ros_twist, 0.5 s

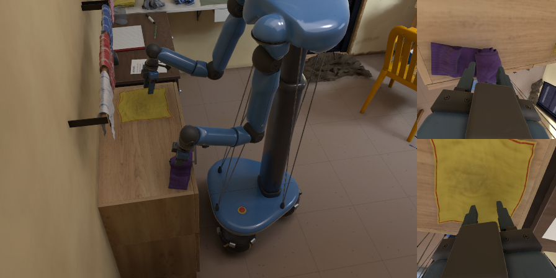R 524 -273 882, 21 3 -98, 34 -94 4, 45. L 429 228 876, 17 -35 -92, -22 -92 31, 50. Base. Camera 518 1367 2124, -13 -70 -71, -98 18 1

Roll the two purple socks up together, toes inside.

right_twist: {linear: {x: 0.000, y: 0.000, z: 0.000}, angular: {x: 0.00, y: 0.00, z: 0.00}}
right_gripper: {position: 0.045}
left_twist: {linear: {x: -0.003, y: -0.075, z: -0.008}, angular: {x: 0.48, y: -0.04, z: 0.18}}
left_gripper: {position: 0.050}
cmd_vel: {linear: {x: 0.000, y: 0.000}, angular: {z: 0.000}}
